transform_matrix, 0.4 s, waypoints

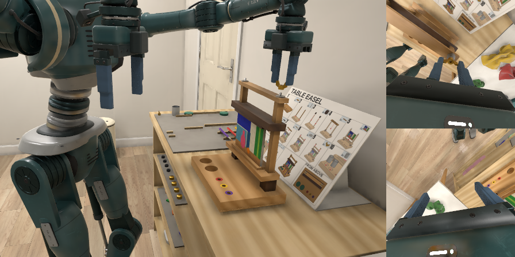R 302 -265 353, 0 0 -100, 0 100 0, 110. L 594 45 354, 0 0 -100, 80 -61 0, 35. Base. Camera 565 -769 483, -23 92 -33, 97 25 4
right matrix: -1.000 0.000 0.000 0.302 0.000 1.000 0.000 -0.265 0.000 0.000 -1.000 0.353; gripper: 0.110
left matrix: 0.606 0.796 -0.002 0.594 0.796 -0.606 -0.003 0.045 -0.004 0.000 -1.000 0.354; gripper: 0.035
base: 0.000 0.000 0.000

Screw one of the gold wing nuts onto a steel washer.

left matrix: 0.606 0.796 0.002 0.595 0.796 -0.606 0.004 0.044 0.005 -0.001 -1.000 0.346; gripper: 0.001
